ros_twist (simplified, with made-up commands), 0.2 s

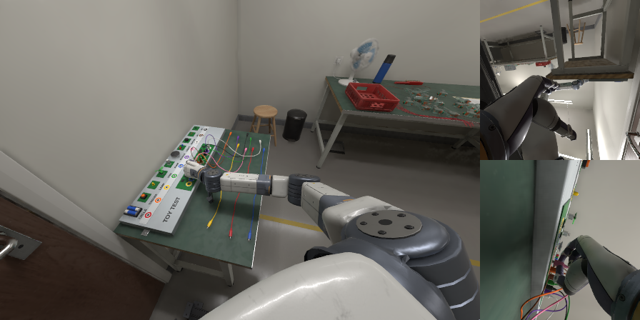R 702 -122 799, 81 -39 -43, 45 89 6, 0, tips 17 36 106, 18 56 108, 6 45 63, -10 43 56, -22 42 51. L 91 278 676, 68 -20 70, -24 85 47, 96, tips 15 12 123, 21 -106 124, 4 -106 125, -13 -107 122, -28 -104 102. Base. Head -30 44. Camera 119 -40 1377, 62 -35 -70, -50 -87 0

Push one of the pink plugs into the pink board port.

right_twist: {linear: {x: 0.000, y: -0.003, z: -0.021}, angular: {x: 0.00, y: 0.00, z: 0.00}}
right_gripper: {position: 0.000}
right_thumb: {thumb_x: 0.000, thumb_y: 0.000, thumb_z: 0.000}
right_index: {index_x: 0.000, index_y: 0.000, index_z: 0.000}
right_middle: {middle_x: 0.000, middle_y: 0.000, middle_z: 0.000}
right_ring: {ring_x: 0.000, ring_y: 0.000, ring_z: 0.000}
right_little: {little_x: 0.000, little_y: 0.000, little_z: 0.000}
left_twist: {linear: {x: 0.000, y: 0.000, z: 0.000}, angular: {x: 0.00, y: 0.00, z: 0.00}}
left_gripper: {position: 0.096}
left_thumb: {thumb_x: 0.000, thumb_y: 0.000, thumb_z: 0.000}
left_index: {index_x: 0.000, index_y: 0.000, index_z: 0.000}
left_middle: {middle_x: 0.000, middle_y: 0.000, middle_z: 0.000}
left_ring: {ring_x: 0.000, ring_y: 0.000, ring_z: 0.000}
left_little: {little_x: 0.000, little_y: 0.000, little_z: 0.000}
cmd_vel: {linear: {x: 0.000, y: 0.000}, angular: {z: 0.00}}
head: {pan: 0.00, tilt: 0.00}
